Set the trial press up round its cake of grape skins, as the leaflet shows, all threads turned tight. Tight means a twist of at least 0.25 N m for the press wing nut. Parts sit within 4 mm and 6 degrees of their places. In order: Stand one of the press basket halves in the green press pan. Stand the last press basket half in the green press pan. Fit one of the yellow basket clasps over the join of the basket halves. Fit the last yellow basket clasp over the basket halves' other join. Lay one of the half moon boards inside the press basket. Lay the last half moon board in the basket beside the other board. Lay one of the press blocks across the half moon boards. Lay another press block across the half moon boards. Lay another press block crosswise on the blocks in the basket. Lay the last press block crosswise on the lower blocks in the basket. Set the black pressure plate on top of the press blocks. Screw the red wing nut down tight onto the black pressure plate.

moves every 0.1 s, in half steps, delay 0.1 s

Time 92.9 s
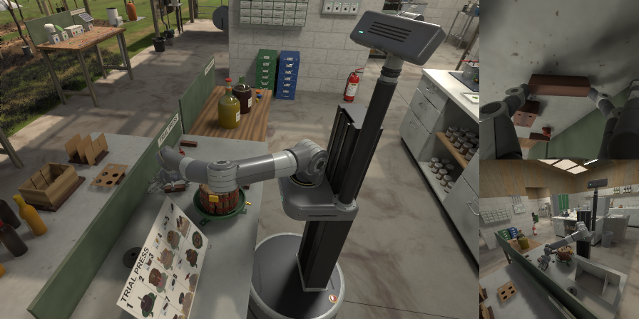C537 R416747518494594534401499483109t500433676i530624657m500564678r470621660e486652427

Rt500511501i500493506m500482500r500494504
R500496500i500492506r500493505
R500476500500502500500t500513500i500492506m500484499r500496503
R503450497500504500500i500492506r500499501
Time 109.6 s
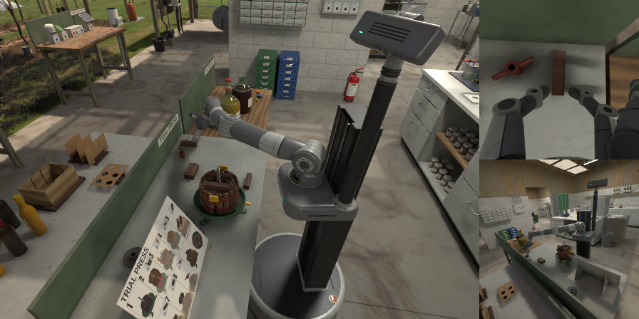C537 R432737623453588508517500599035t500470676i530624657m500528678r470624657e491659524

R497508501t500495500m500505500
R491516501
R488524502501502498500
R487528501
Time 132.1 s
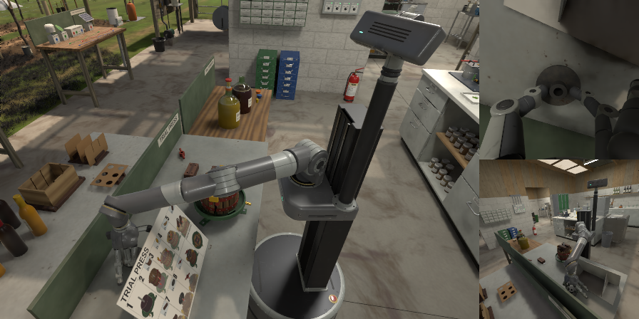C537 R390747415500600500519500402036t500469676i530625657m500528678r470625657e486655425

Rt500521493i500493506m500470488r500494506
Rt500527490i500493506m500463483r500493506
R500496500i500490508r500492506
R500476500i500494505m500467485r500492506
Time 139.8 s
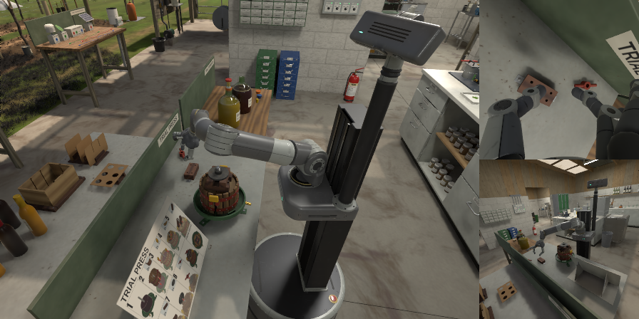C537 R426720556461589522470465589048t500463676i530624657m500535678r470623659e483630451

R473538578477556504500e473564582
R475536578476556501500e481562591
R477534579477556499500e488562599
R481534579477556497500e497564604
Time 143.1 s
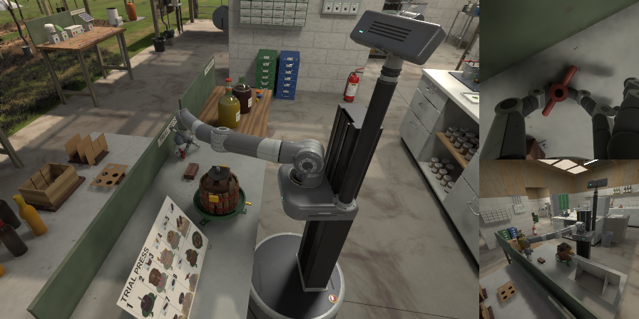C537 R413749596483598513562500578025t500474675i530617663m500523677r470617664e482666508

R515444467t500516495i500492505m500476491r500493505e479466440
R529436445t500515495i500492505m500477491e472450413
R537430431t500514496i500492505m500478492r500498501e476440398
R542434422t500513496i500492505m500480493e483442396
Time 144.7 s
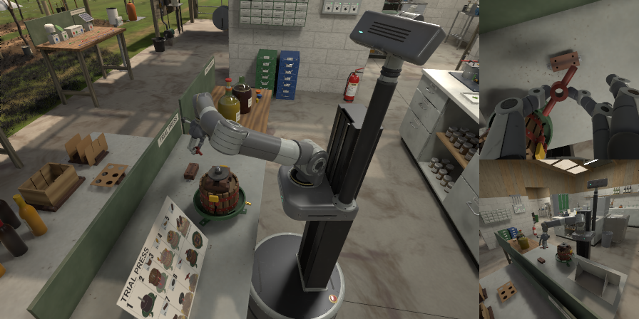C537 R448699538480597510541500591027t500474676i530595676m500524678r470599675e493617438

R550448419499450497500t500508497m500486495r500498501
R550450419499450497500
R550452419499450497500
R551452417499450497500t500509497m500485495e597438474
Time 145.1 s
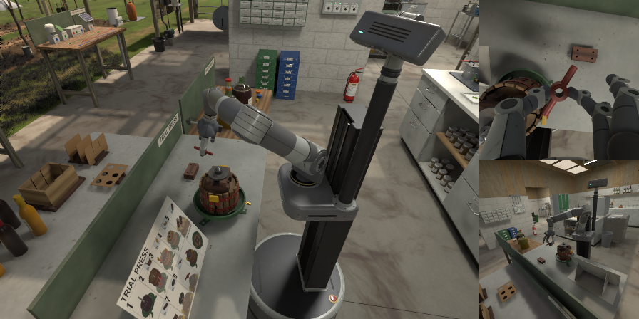C537 R459688520478598502504499600027t500474676i530595676m500524678r470597676e511599429

R551454415499450497500e599448473
R550460414498454499500t500510497m500484494
R547466411498472499500
R543472414
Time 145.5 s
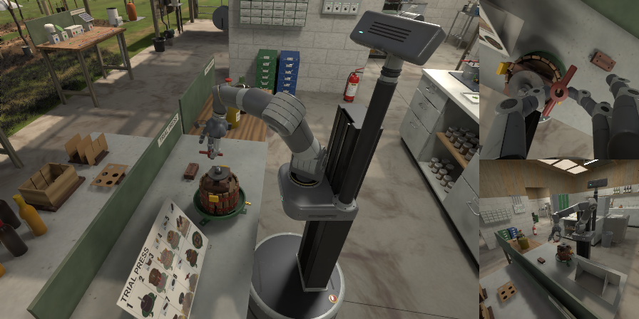C537 R471679501479598494469499595027t500474676i530595676m500523678r470596676e534588422

R531482428499498497500
R518490451
R509496478
R502498494
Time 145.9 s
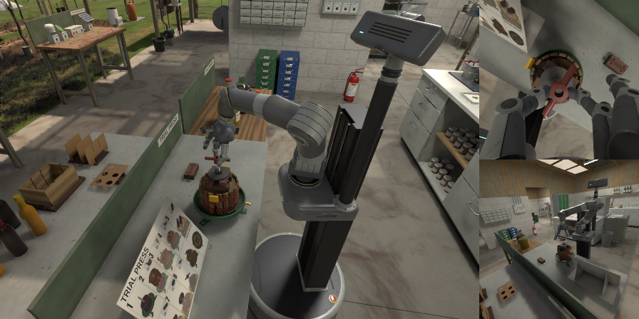C537 R478675485479598493465499594026t500474676i530595676m500523678r470596676e548591410

hold
hold
R499512502
R500524500
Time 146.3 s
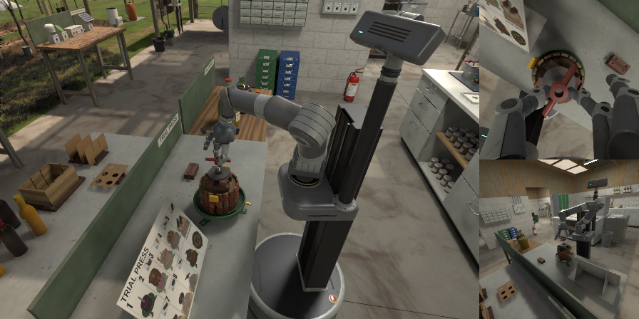C537 R478675485480598492465500593026t500474676i530595676m500523678r470596676e548591410

R500526500501500498500
R500522500
R500512500
hold
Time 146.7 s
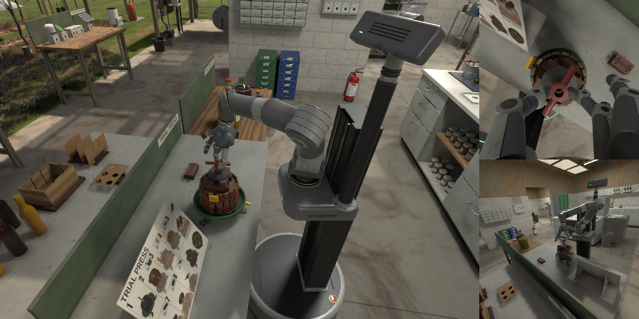C537 R478681485481598493465500593026t500474676i530595676m500523678r470596676e546592410

hold
Rt500508498m500487496
Rt500503499m500496499
Rt500499500m500501500
R496498500502500501500t500498500m500502500
R474498505505500504500t500497500m500503500
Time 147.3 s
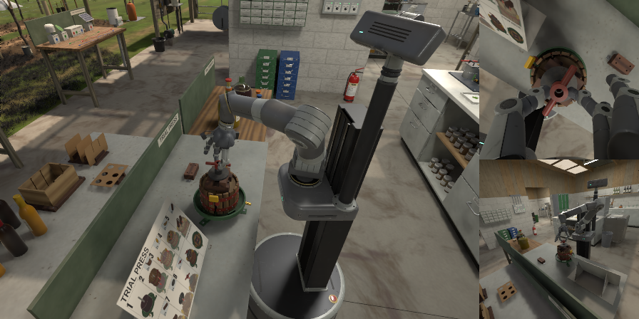C537 R478681485481598493465500594029t500472676i530595676m500525678r470596676e546592410

R452498513509502506500t500496500m500504500
R442498526510502506500t500489499i500514492m500512500r500514492
R446498539511502509500t500480499i500517491m500519500r500517490
R455496547510502508500t500475499i500517490m500525500r500516490
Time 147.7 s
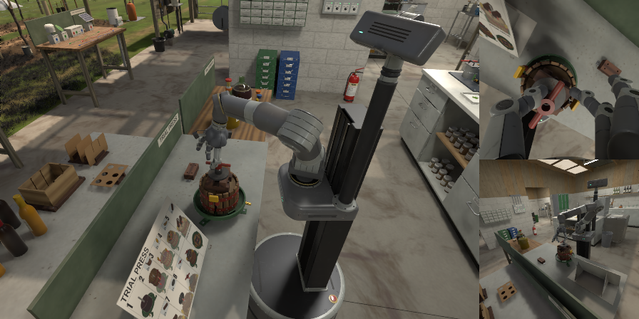C537 R468680489477597499465492594046t500463676i530602672m500533678r470604672e541594409

R467496556509500506500t500474500i500514490m500527500r500515489
R488500573505500504500t500480500i500513490m500521500r500512491e459488542
R515500586t500487500r500508493e466478553
R549500571t500492500i500506496r500504496e491474544
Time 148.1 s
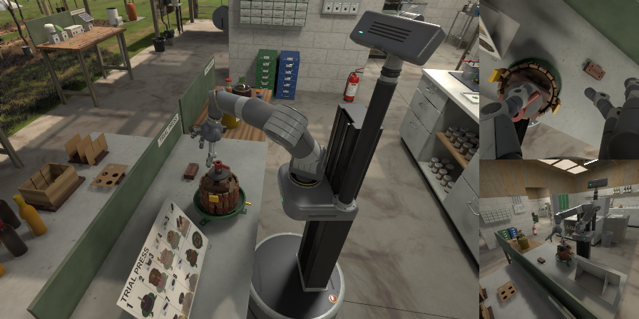C537 R463680502473596504466487593105t500434676i530621660m500562678r470622660e532594415

R575500543e520476521
R587502498e543488483
R578502462e554508451
R547502431t500499499i500502498
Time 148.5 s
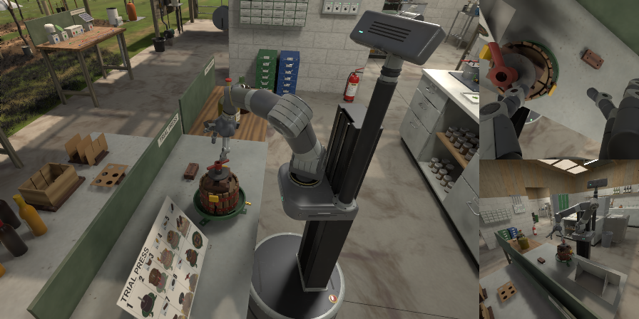C537 R479680508472596504467487593112t500430676i530623659m500565678r470624657e535589420

R514502413
R470502419t500499499
R438502440t500499500
R418502480t500499500
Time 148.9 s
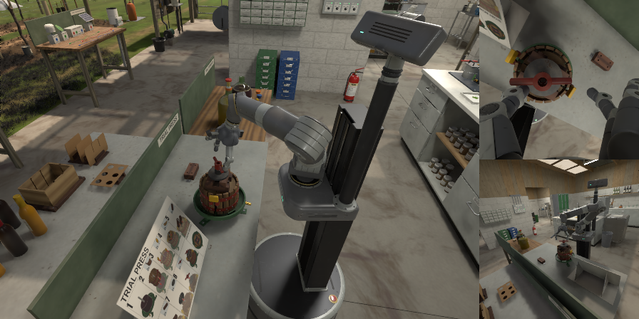C537 R478680492472596505467486593112t500430675i530623659m500565678r470624657e545597404

R415502518t500501500
R435500556
R465500581
R511500586t500503501
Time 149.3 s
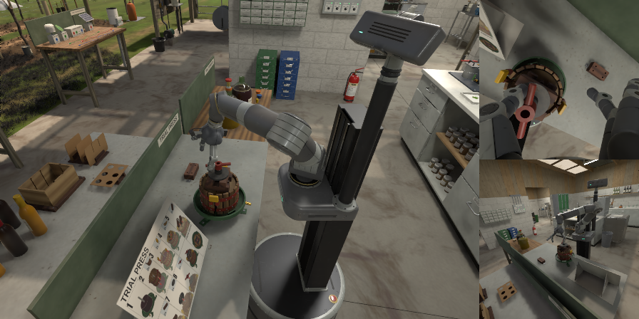C537 R463681497474596504466487593112t500429675i530623659m500565678r470624657e533597410

R547500575e488472547
R576498541t500504501e517478516
R587500503e541486484
R575502459e554506451
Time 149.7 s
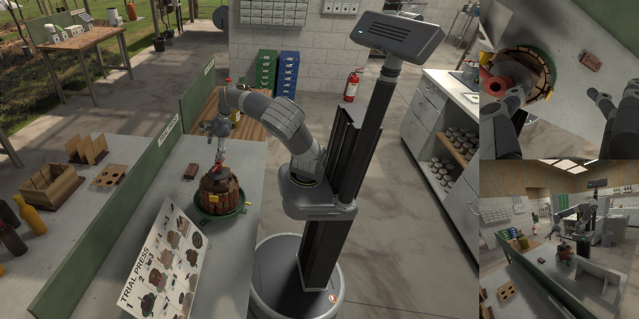C537 R474681510473596504467487593109t500433676i530623659m500565678r470624657e530591420

R553502428e560528427
R510502416e550542425
R473502418t500499500e530544441
R436504444t500498500e495532470
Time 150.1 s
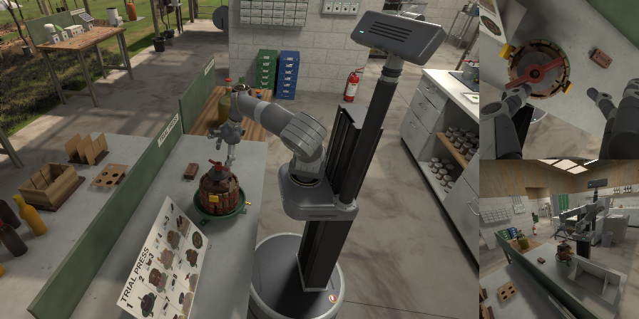C537 R481681495472596505467486593107t500435676i530623659m500565678r470624657e542596407

R415502476t500498499e462516504
R416502520t500498499e438498536
R435500556e429486558
R470498581e439476566
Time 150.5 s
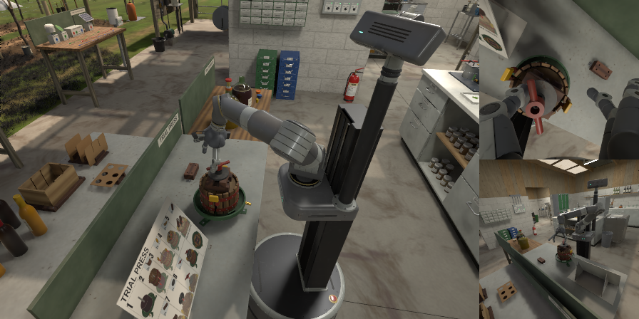C537 R465682493474596504466487593111t500431676i530623659m500565678r470624657e536601405

R508500587
R549500571
R577500544
R586500500t500502501
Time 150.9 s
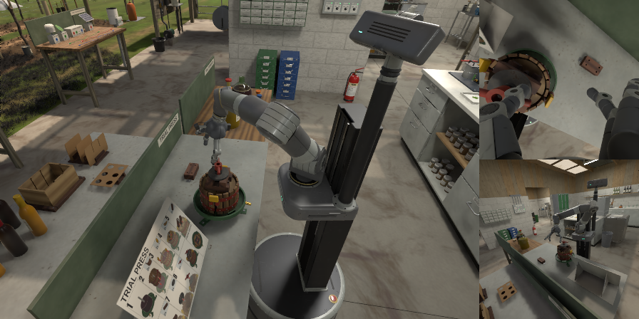C537 R469682510473596503466487593111t500431675i530623659m500565678r470624657e527594419

R578502460
R548502429
R513502415
R469502421e525548439
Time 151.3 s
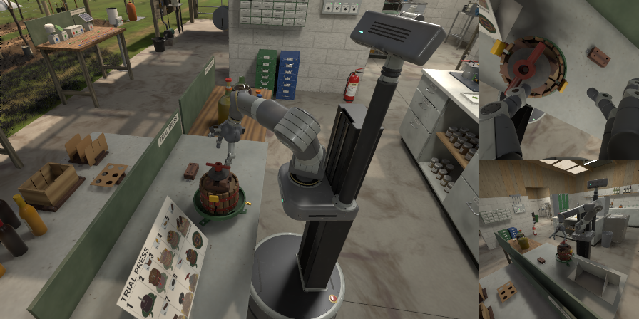C537 R483682500472596504467486593108t500434676i530623659m500565678r470624657e538594410

R438502440t500498499e494538467
R418502480e462516504
R415502520t500498499e436500535
R435502556e429486558
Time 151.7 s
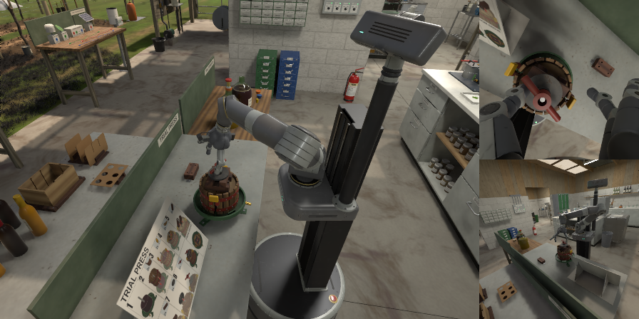C537 R469683491473596505466486593110t500432676i530623659m500565678r470624657e538602402

R468500580e436476567
R511498584e461468564
R547500575t500502501e488466551
R576500541e516474519
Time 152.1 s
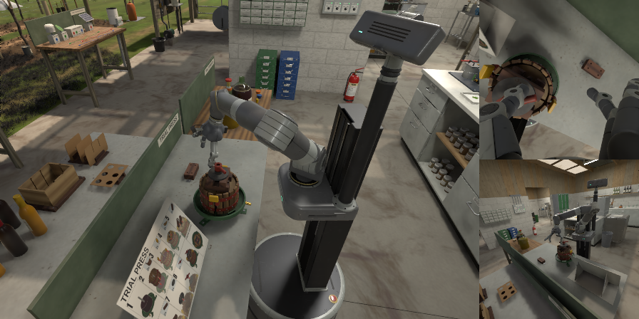C537 R465683507473596504466487593112t500430675i530623659m500565678r470624657e525598415

R589500504t500502501e540486486
R577502460
R551502428
R508502415
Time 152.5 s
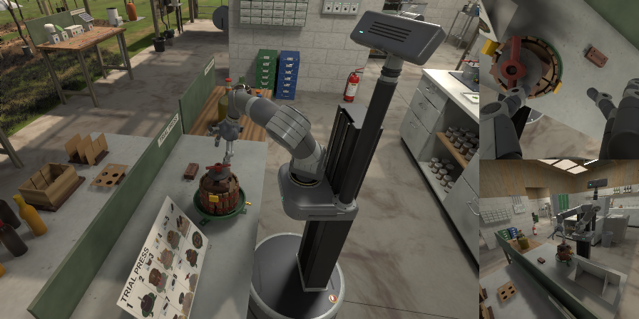C537 R482683505472596504467486593108t500434676i530623659m500565678r470624657e533594414

R472502420
R436502444
R421502472
R445502491t500498499
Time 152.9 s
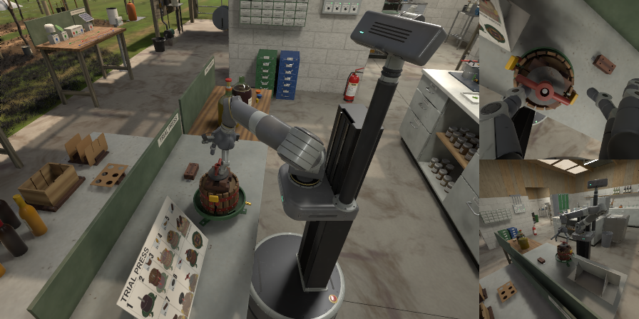C537 R474683490473596505466486593109t500433676i530623659m500565678r470624657e540603401

R481500499
hold
hold
R472502526
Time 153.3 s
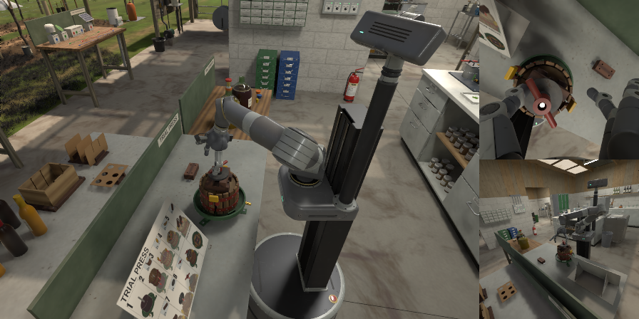C537 R469684489473596504466487593110t500432676i530623659m500565678r470624657e537604402

R452502550t500501500
R460502562e440488552
R483500558t500502501e456488545
R502496544e474488533
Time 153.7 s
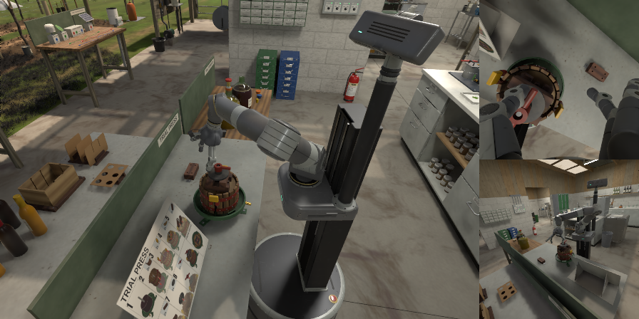C537 R462684499474596504466487593111t500431675i530623659m500565678r470624657e527602409

R507498531t500503501e487492521
R505500519t500506501e496496509
Re499498504
R505500509t500511501
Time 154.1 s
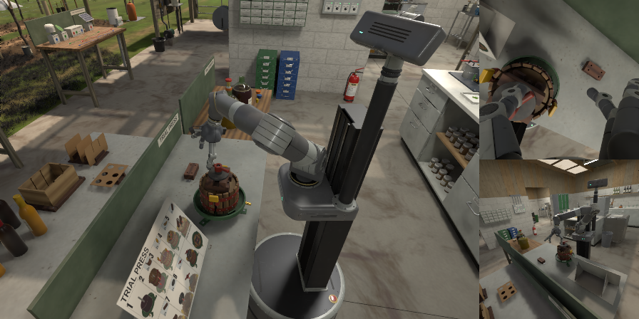C537 R462684504473596503467487594116t500426675i530623659m500565678r470624657e523600414

Rt500512501
Rt500513501
R504498506t500508502m500506500
R501488498t500498503m500514500
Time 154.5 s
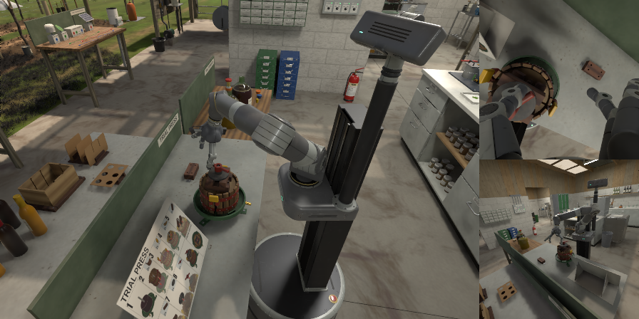C537 R462684504473596504468487594115t500427675i530623659m500565678r470624657e523600414

R498476488t500486503m500521500
R499450487m500519500
R501428492t500489500
R508420501503500503500t500492498
